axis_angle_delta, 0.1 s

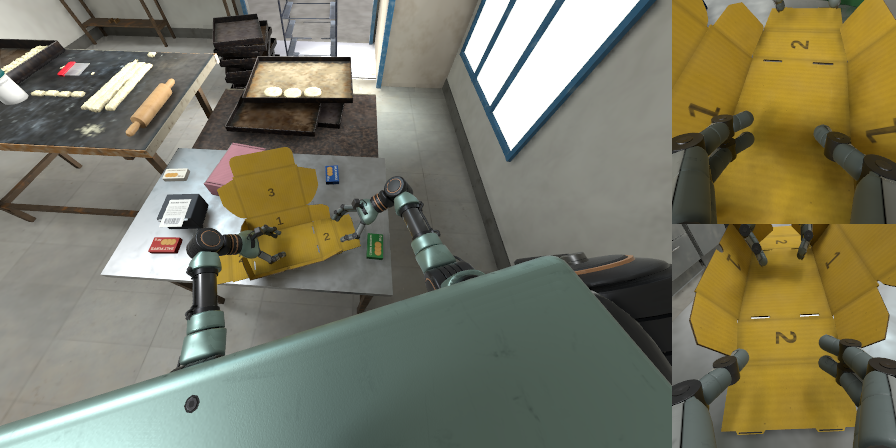R 486 -141 49, 1 79 -62, 100 0 1, 69, tips 0 -44 145, 12 42 146, -12 43 147. L 489 79 38, 16 -69 -71, -99 -11 -11, 59, tips 0 39 145, 12 -38 147, -12 -38 147. Base. Camera 118 -18 736, 49 -14 -86, -28 -96 0

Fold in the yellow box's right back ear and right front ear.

right position: 0.0 0.0 -0.1; rotation: 0.78 -0.50 0.38 0.1; gripper: 7.0; thumb: 0.0 0.0 0.0; index: 0.0 0.0 0.0; middle: 0.0 0.0 0.0
left position: 0.0 0.0 -1.6; rotation: 0.75 -0.51 0.42 0.2; gripper: 6.0; thumb: 0.0 0.0 0.0; index: 0.0 -0.1 0.0; middle: 0.0 -0.1 0.0
base: 0.0 0.0 0.0
